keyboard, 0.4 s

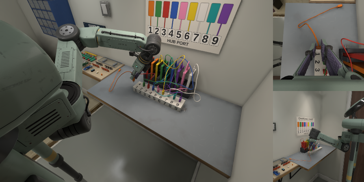R -35 428 619, -40 86 30, 59 0 81, 15. Base. Camera 534, -3 66 75, 100 4 0

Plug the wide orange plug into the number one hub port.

> d24 r19 w10 x9
